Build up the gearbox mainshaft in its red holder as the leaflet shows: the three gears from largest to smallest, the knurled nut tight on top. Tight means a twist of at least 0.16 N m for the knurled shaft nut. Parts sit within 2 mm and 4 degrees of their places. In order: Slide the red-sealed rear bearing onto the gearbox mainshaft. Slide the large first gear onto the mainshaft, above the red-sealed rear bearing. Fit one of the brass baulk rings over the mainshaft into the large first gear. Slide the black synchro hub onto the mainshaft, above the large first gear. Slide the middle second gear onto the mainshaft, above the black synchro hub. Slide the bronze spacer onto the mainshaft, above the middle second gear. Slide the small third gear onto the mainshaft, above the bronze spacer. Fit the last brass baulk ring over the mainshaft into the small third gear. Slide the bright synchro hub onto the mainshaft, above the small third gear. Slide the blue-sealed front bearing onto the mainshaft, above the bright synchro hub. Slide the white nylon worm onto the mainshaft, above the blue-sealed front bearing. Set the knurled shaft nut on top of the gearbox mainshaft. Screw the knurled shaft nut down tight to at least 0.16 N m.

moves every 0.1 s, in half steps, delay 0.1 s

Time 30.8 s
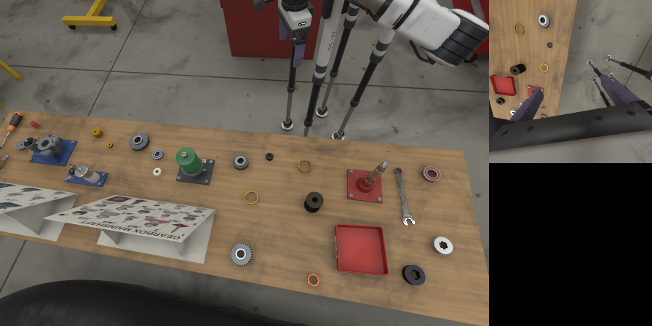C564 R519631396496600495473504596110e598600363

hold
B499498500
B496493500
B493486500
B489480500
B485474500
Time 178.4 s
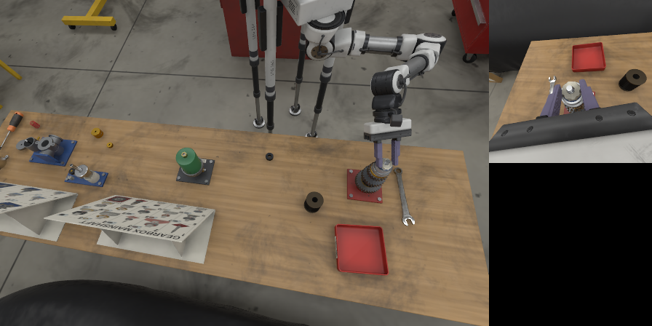C564 R589677326509563423401500488034e641671432

hold
hold
hold
hold
hold
hold
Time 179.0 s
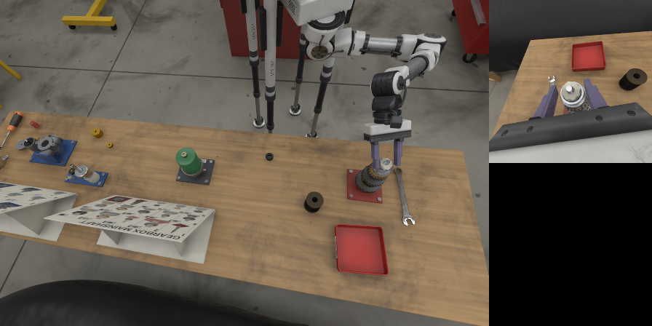C564 R589678326509564424401500488050e641671431

R497490520
R492480541
R481478558
R465484565504502501500
R441500563510504502500
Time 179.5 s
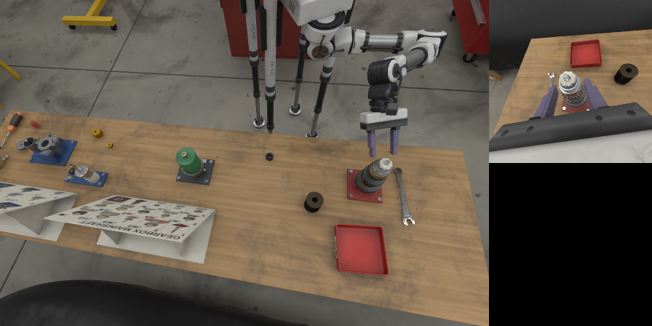C564 R586674335509564424401500488050e642669435

R419518557516504502496
R407530548520506500500
R403532541523508500500
R402534537527510502500
R401536530527510502500
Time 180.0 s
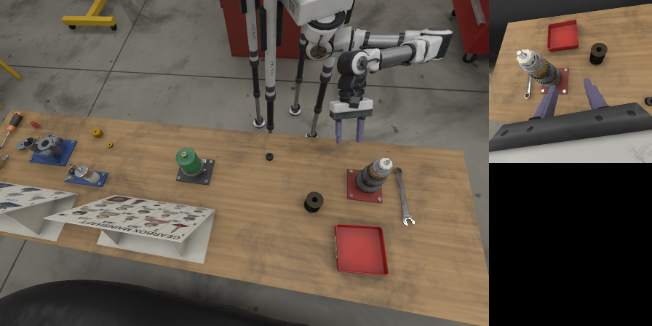C564 R563680349504576435400500494047e639661426

R401536524530510502500
R401538521534512500500
R402542520533512499500e432488404
R404544519533512499500
R406548519534512498500
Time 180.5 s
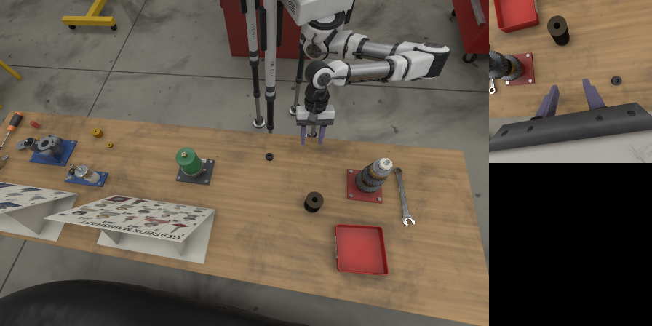C564 R538689354499590457400500503046e624653401

R409552519534512498500
R414556517531510498500
R419558515528510498500
R429558510523510497500
R442556506520508497500
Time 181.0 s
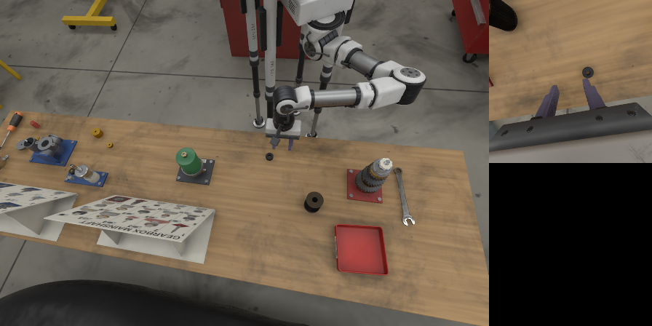C564 R512706359498599489401500515046e603656380

R456554501516506499500
R469548497510504499500e468534478
R480538494506502500500
R489530494
R496518496500500500500
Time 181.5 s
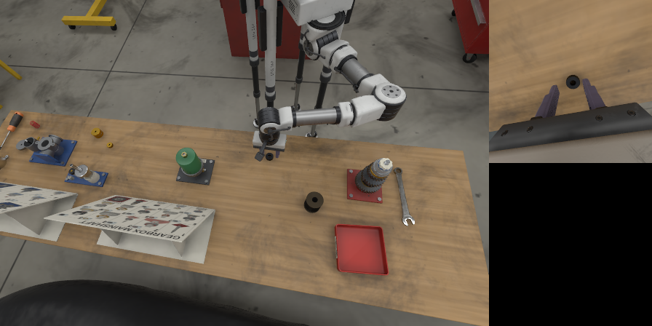C564 R502719358500600500402500519046e591664373

R500508497
hold
R500500500
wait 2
R500510508500500500497
R501520516
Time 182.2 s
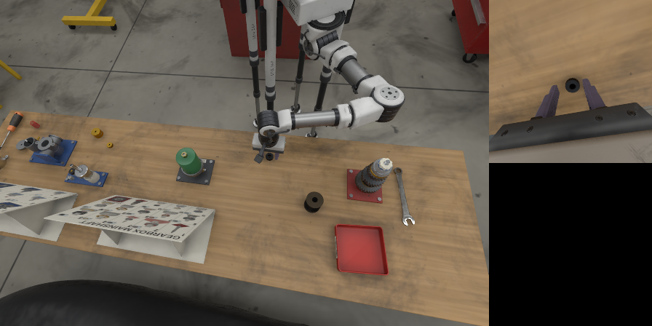C564 R502720358500600500402500519046e590665372

R501524516
R501522510
R501520504
R500516503
R500510500
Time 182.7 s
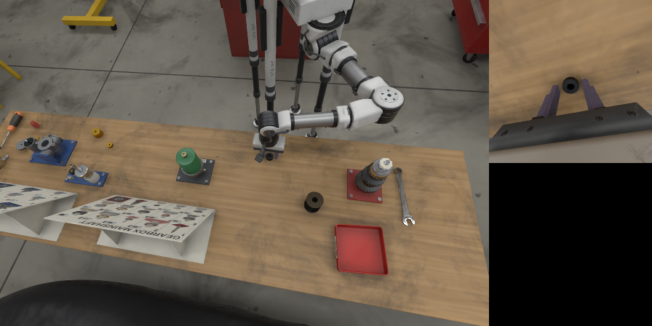C564 R502726361500600500402500519043e591667372

R500504500
hold
R500500500500500500460
R500500500500500500460
R500500500500500500460
hold
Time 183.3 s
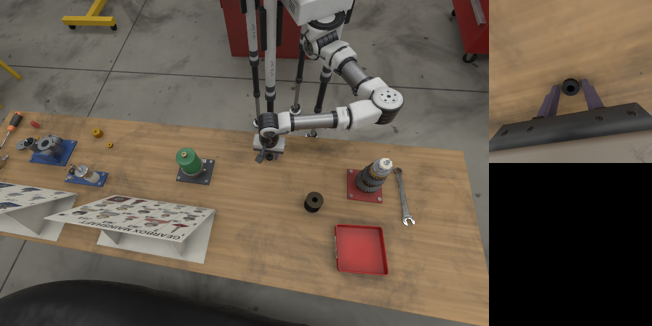C564 R502727361500600500402500519043e591668372

R500500500500500500460
hold
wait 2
R500478500
R504456499
R517438495500498500500
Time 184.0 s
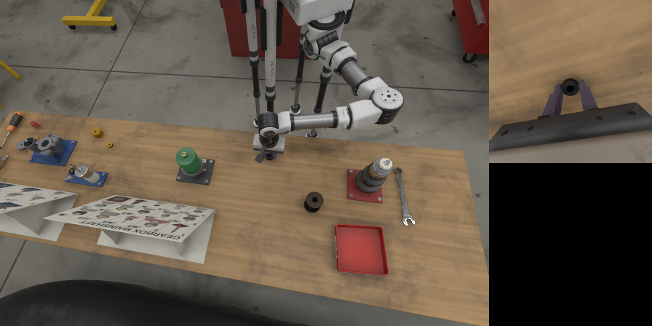C564 R502726361500600500402500519031e591667372

R531430492
R550424488500496500500
R561424485500496500500e546474530
R568426484501494499500
R572428483501494499500e550454543
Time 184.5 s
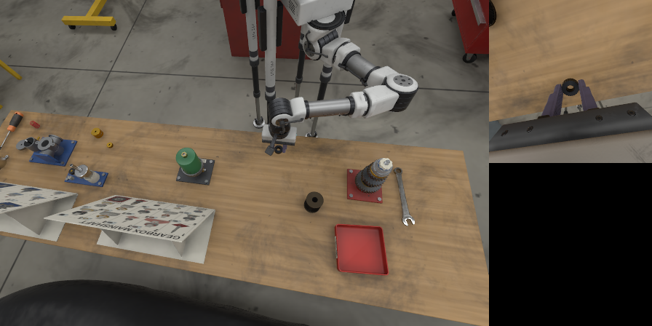C564 R513707358499600499401500517031e600659378

R575430483500494500500e552440553
R577432484500494500500e549454553
R578436483500494500500
R581438483501494499500
R584442483501494499500
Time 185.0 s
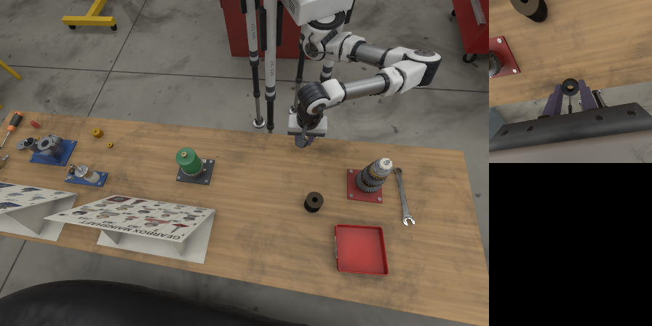C564 R533688354499600499401499511031e613648391

R585444481500492500500e533460557
R587446477500492500500e529456558
R587448474500494500500
R587452469500494500500
R585452464499494499500
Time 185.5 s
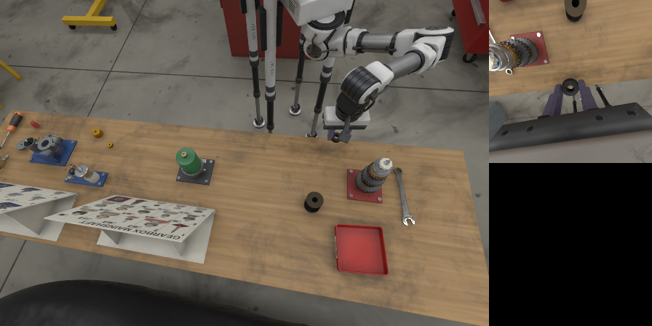C564 R557673349499600500400499505031e622641405

R583454461499496499500
R580456459499496499500
R573464457499496499500
R563472458499496499500
R551482458
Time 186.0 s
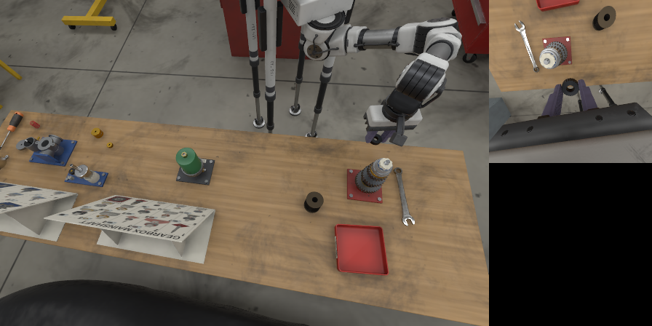C564 R579661339499600500400499500031e623638408

R540494458
R524504465499498499500
R513510473
R506508483
R502504493500500500500
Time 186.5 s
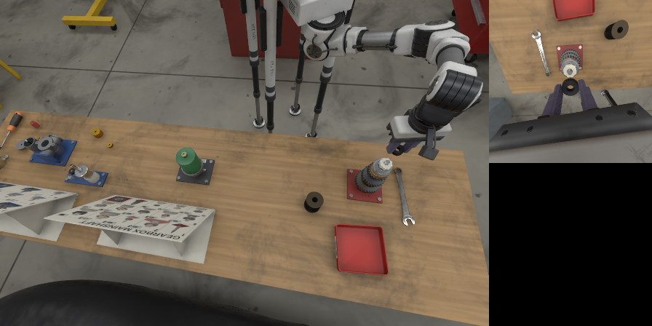C564 R589660329500600500400500498031e620638405

hold
hold
R499516499
R497530497
R499536499
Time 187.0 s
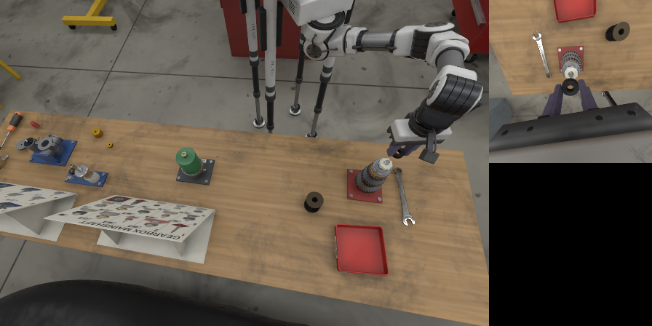C564 R589662328500600500400500498031e620638404

R499534499e508506506
R500530500e507498510
R500524500e504494510
R500520500
R500514500
